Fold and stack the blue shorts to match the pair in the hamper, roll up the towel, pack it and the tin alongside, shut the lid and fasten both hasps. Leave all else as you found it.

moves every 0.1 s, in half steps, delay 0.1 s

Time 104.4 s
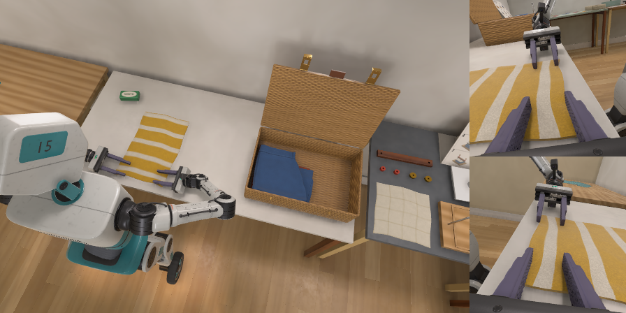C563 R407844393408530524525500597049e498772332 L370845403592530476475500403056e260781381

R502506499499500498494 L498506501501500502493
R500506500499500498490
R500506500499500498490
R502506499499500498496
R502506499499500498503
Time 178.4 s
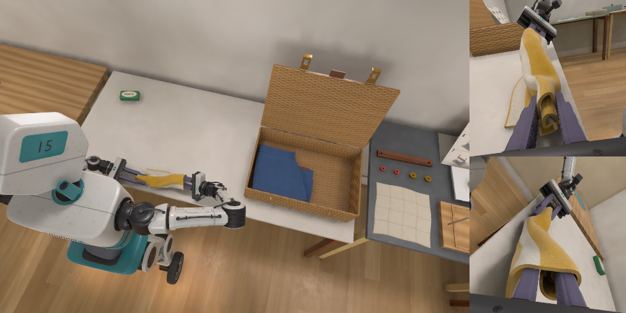C563 R433832386414533538504429571021e506749318 L397843387593527476475500403027e270792379

L488496518501500502497
L486496516
L483496515500500500500
L482498517500500500497
L478500518
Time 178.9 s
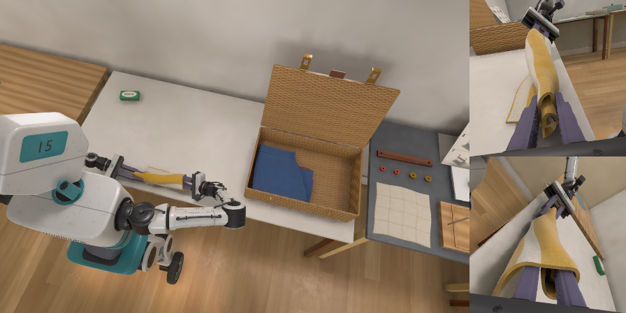C563 R433832386413533538504429571021e506749318 L393842391593527476475500403023e268790381

L474500519
L470500518
L468500519
L466500520
L465502518
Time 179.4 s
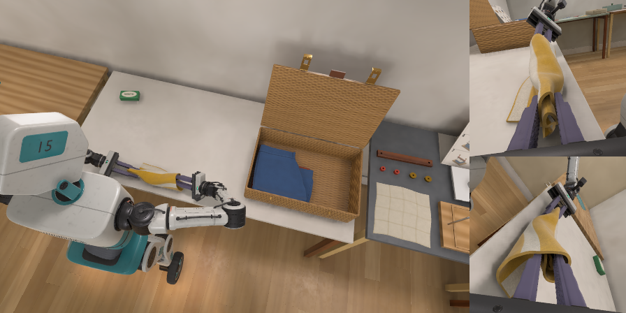C563 R433832386414533538504429571020e506749318 L385842396593528476475500403023e265788380

L465502518
L467502517
L471502516
L475500515
L476502513
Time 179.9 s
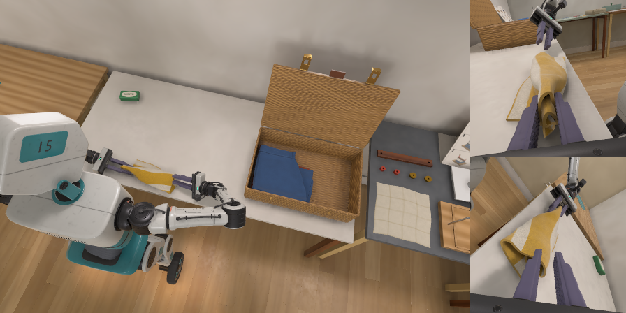C563 R433832386414533538504429571020e506749318 L376842401593528476475500403023e262785378

L480504510
L484502509
L484504510
L486504508
L489504505
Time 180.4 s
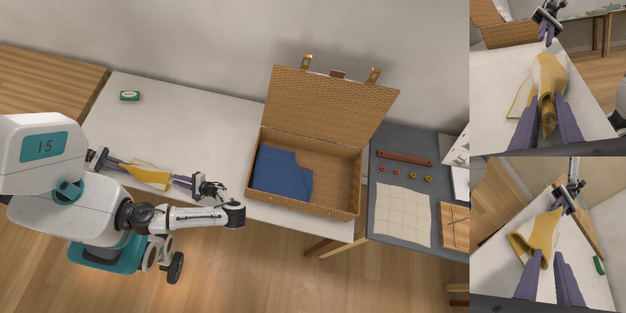C563 R433832386414533538504429571020e506749318 L371843403593528476475500403023e260784378

hold
L498502501
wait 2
R501498502509492494500
R499496502516482490500
R497494505517480487500
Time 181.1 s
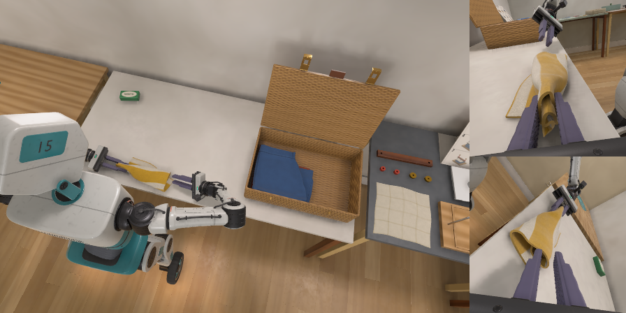C563 R433832386413533538503429570020e506749318 L370843404593528476475500403023e260784377

R497494505519480487500
R497494503519480487500
R499496504517482485500
R497496505517482485500
R497494503523480486500
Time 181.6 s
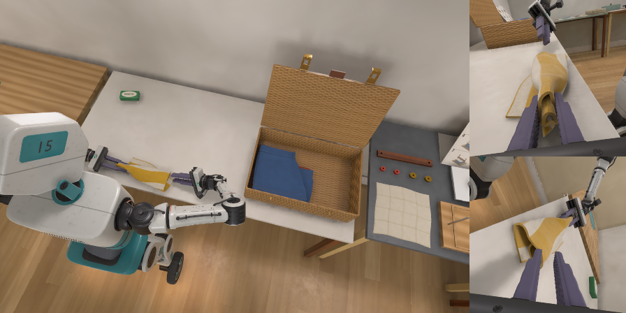C563 R432830387412538527482418555020e506748321 L370843404593528476475500403023e260784377

R498496501543474484500
R500498500565466480500
R500500500575464480500
R500500500577462479500
R500502500577462479500
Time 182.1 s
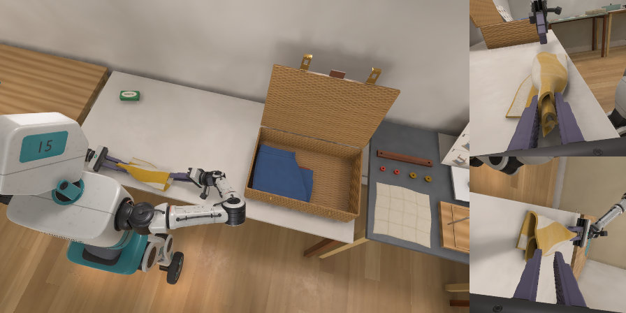C563 R432829387412542523457410502020e506748320 L370843404593528476475500403023e260784377

R501500502577462479500
R500500500577464479500
R500500500577464479500
R500500500577462479500
R500500500577462479500
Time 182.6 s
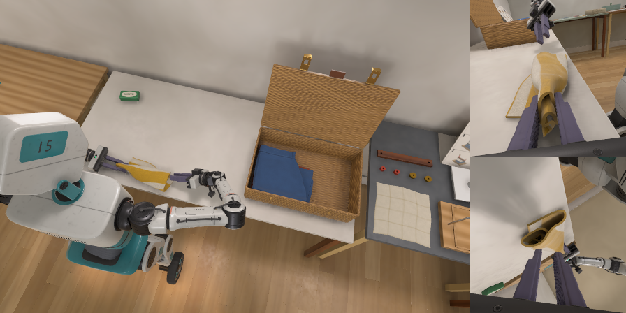C563 R432830387412542523455446429020e506750318 L370843404593528476475500403023e260784377

R500500500577462479500
R500500500577462479500
R500500500577464479500
R500500500577464479500
R500500500577462479500
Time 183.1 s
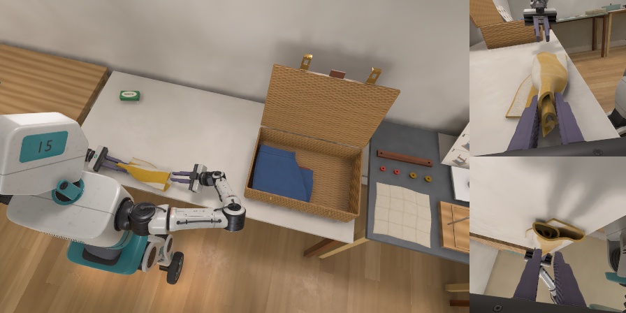C563 R432830387412542522481511403020e506752316 L370843404593528476475500403023e260784377

R500500500577462479500
R500500500577462479500
R500500500577462479500
R500500500578462481500e500500500
R500500500578464481500
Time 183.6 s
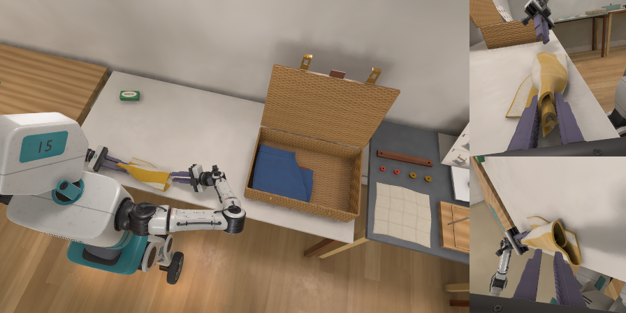C563 R432830387412543522524579443020e506754315 L370843404593528476475500403023e260784377

R501500502577464479500
R500500500577462479500
R500500500577462479500
R500500500577462479500
R500500500577462479500
